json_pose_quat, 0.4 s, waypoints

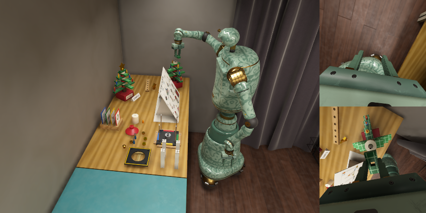R 439 -427 1122, 0 1 -100, -86 -51 -1, 28. L 24 339 496, -5 19 -98, 100 2 -4, 54. Base. Camera 542 1647 1954, 2 -83 -56, -100 -3 0
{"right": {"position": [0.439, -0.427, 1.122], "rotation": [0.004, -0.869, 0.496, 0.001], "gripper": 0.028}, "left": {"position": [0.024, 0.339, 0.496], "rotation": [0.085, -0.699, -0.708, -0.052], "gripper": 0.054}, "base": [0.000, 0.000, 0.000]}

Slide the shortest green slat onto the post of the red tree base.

{"right": {"position": [0.440, -0.411, 1.100], "rotation": [0.007, -0.869, 0.495, 0.000], "gripper": 0.018}, "left": {"rotation": [0.084, -0.699, -0.708, -0.053]}, "base": [0.000, 0.000, -0.001]}
